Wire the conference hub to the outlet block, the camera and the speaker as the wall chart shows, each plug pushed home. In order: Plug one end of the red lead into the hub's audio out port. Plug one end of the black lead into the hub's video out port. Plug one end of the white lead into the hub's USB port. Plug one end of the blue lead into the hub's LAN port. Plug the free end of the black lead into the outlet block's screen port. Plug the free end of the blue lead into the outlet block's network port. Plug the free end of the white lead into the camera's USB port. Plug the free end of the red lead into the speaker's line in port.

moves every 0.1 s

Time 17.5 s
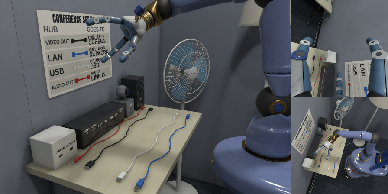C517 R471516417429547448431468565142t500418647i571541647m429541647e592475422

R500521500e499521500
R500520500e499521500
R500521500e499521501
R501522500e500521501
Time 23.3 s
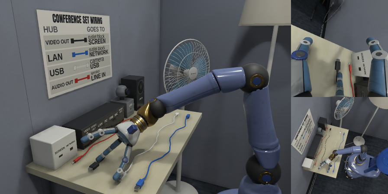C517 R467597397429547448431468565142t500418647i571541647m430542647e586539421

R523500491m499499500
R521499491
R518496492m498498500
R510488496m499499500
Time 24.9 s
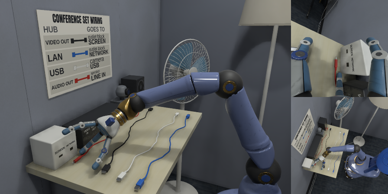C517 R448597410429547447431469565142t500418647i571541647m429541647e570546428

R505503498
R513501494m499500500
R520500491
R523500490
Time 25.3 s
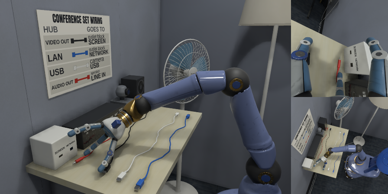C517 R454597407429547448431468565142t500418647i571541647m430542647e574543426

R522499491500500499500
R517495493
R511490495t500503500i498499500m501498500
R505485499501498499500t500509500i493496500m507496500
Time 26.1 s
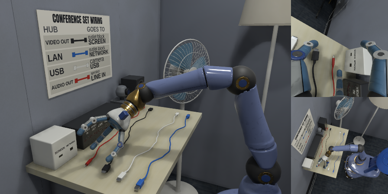C517 R460591407438556445423468555117t500433647i557533647m443533647e579542425

R496507510508490495500t500505500i491494500m509495500
R496507510508490495500t500506500i490494500m510494500
R496507510508490495500t500507500i490494500m510495500
R496508510509489495500t500508500i490495500m510495500
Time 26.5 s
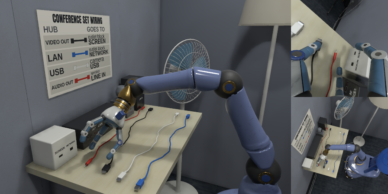C517 R459595411451567444413468538094t500441647i545526647m454526647e570546428

R496508510509489496500t500508500i490494498m510494499
R497508510509490496500t500508500i490494494m510494495
R497507509509490496500t500508500i490494490m510494490
R496507509509489496500t500508500i489494488m511494487
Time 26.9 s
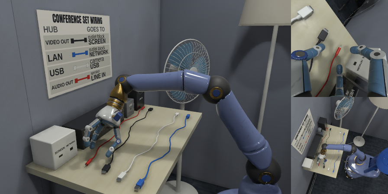C517 R458598415464577447407470520066t500451647i532518639m468519640e561551430

R496508509508489496500t500511495i490494492m510494491
R497507507507491497500t500512490i490495495m510494495
R497505505506493498500t500511488i491495498m509495498
R499502503504496499500t500512490i495497499m505497499
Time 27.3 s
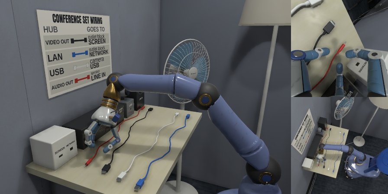C517 R457601418474583451404472505039t500466636i521512632m479512633e553557431

Rt500509495i496497500m505497500
Rt500507498i497498500m504498500
Rt500505500
Rt500505500
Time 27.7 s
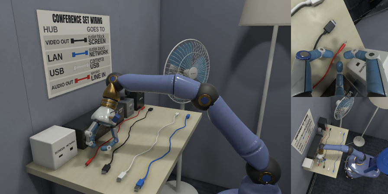C517 R457601419474583451404472505027t500475633i517510632m483510633e552558431

Rt500506500
R499500500t500503499i498499499m502498499
R497504497t500501500i499500500m500499500
R494508493500501500500t500501499i499499499m501499499
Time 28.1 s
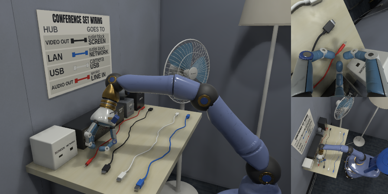C517 R456602418474583451404472505023t500479632i516509632m484509632e552558431

R491512490500502500500t500503499i496498498m504498498
R491514489500503501500t500501500i500500501m500501500
R494514492t500501501m498501501
R498512496
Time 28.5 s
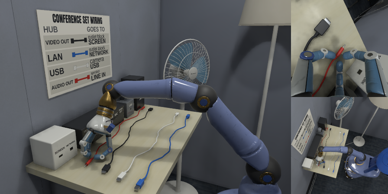C517 R453608414472583452404472508021t500481632i515509632m484509632e550559429

R499510499
R500506500
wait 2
Rt500501501i498499500m502499500
Rt500504501i496497500m504498500
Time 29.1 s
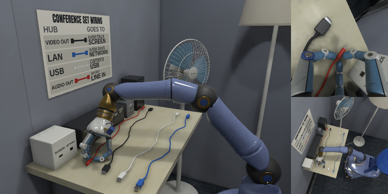C517 R453609414472583452404472508020t500483632i515509633m484509632e550559429

R499503500i495497500
Rt500504500i495497499m504497500
Rt500504500i495498499m504497500
R499503500i495498500m504497500
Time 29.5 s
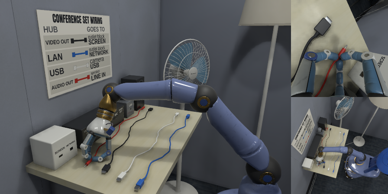C517 R453610414472583452404472508009t500488632i510506632m489506633e550559429

Rt500504500i500501500m504497500
Rt500500499i499499499m501499499
R499503500t500503498i495497497m504497497
R499499500t500503498i494496497m504497496
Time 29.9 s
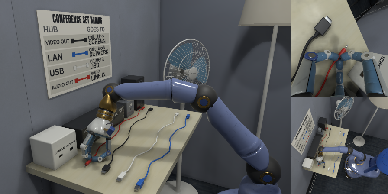C517 R453610414472583452404472508007t500488632i510506632m490506633e551559429

R499495500
R500490500i497498499m504497497
R500487500t500502499m503498498
R500485500
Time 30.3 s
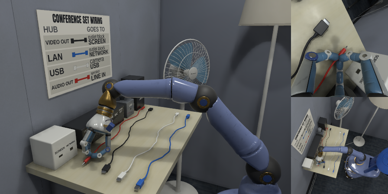C517 R453606414472583452404472508003t500489632i506503630m491506632e550559429

R500484500t500502499
R501489500
hold
hold
R501497500499502500500
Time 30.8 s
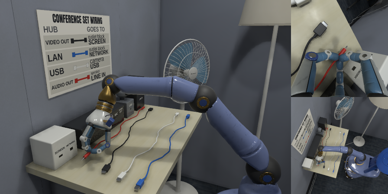C517 R453602414472583452404472508003t500489632i506503630m491506632e550559429

R502493501499504500500t500504497i497499498m505496496
R505486502499508501500t500506496i495497497m508495494
R507482502499511501500
R510476503498514502500m508494494
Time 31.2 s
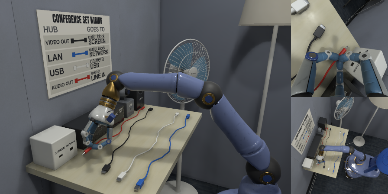C517 R454597414466582454406471518002t500490632i505503629m491506632e555555428

R511474504497517502500t500506496
R514473504497519503500t500507496i495497497
R514474505497519504500t500508495i494497496m510493492
R515476506496518505500t500509494i493496495m511493491
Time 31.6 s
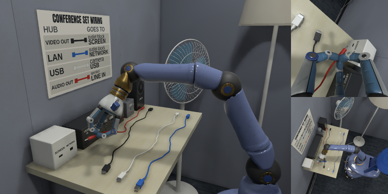C517 R459586416451578461416468544002t500490633i505503630m491506633e569545424

R515479507496518506500i492495494m512492490
R516481508496518506500
R517483508497518507500t500509494
R517486509497518507500
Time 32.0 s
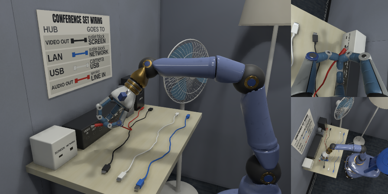C517 R465578420435571472434465566001t500490633i505503630m492506633e586539421

R518487510498518507500
R519489513498519506500
R519490514499519505500
R519492516499519504500
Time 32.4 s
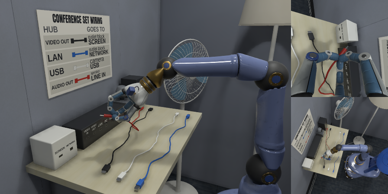C517 R473573426423563490457462582001t500490633i505503630m492506633e601537418

R520494518500520503500
R520496521500520502500
R520498524500520501500
R520500529500520500500
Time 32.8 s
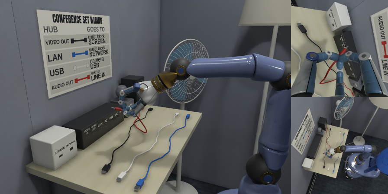C517 R482571435421560512484461591001t500490633i505503630m492506633e611537416

R519501533500520499500
R518503538500519498500
R518506543500517498500
R516511547499514497500
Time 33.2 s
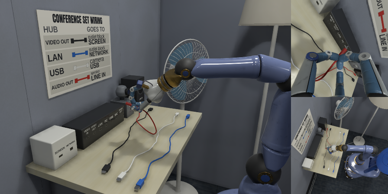C517 R490572451428561532508462592001t500490633i505503630m492506633e614537413

R513516548498511496500
R508523548497507494500t500508495i493496496m510493492
R504528547497504493500t500507495i494497497m509493493
R498533545497502493500i495497497m509494493
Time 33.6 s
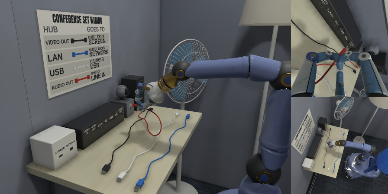C517 R494582471436568537515465592001t500490633i505503630m492506633e608537416

R493535541497501494500t500507495
R488534534497500494500i494496496m510493492
R485530528498500495500t500508494i493496495m511493491
R485523520499500497500t500509493i492495494m512492490
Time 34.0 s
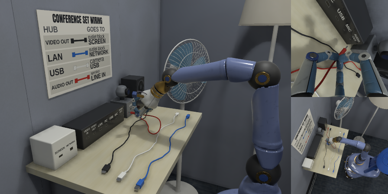C517 R489596486443575534513468594001t500490633i505503630m492506633e594538424

R487516513499500499500t500510493
R491509507t500508494i493496495m511493491
R495504504t500507496i495497497m509493493
R498500501
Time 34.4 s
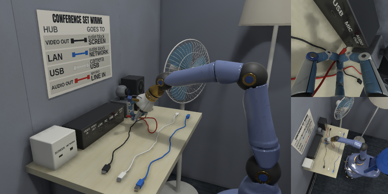C517 R485601490444576533512469594001t500490633i505503630m492506633e588539427

Rt500507495
Ri494497496
hold
hold
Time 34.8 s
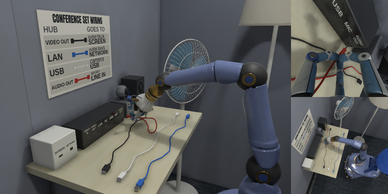C517 R485601490444576533513469594001t500490633i505503630m492506634e588539427

R497500501
R495500502500499500500
R493500503500498500500
R493500503
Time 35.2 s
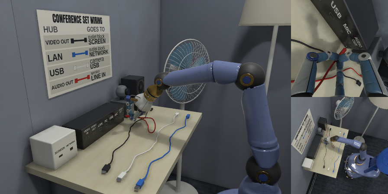C517 R483601491443576532511469594001t500490633i505503630m492506634e587540428

R494500503
R494500502
R494501503
R493500503
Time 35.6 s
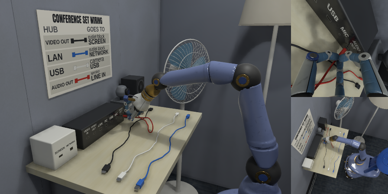C517 R481601492443576532511469594001t500490633i504503630m492506634e584541429

R492499503
R491500504t500508495i494496496m510493492
R491500504t500509494i493496495m511492491
R491500504t500510493i492495494m513492490
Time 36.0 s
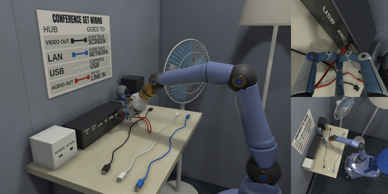C517 R478601493443576532511469594001t500490633i504502630m491505634e582541431

Rm513492489
R496500502
R500500500i492495494
R503500499
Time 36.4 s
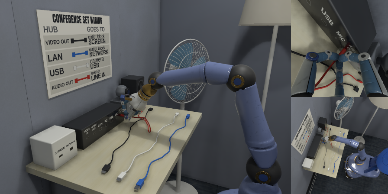C517 R477601493443576532511469594001t500490633i504502630m491505634e581542431

R504500499
Ri492496494m512492490
Rt500510493i491495493m513491489
hold
hold
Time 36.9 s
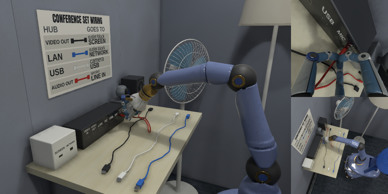C517 R478601493443576532511468594001t500490634i504503631m492506634e582541431

R501499499t500506495i495497496m509494492
R500499500t500500497i503502500m501498496
R502499499t500495499i509505502m496501499
R504499498t500494499i510505502m495502499
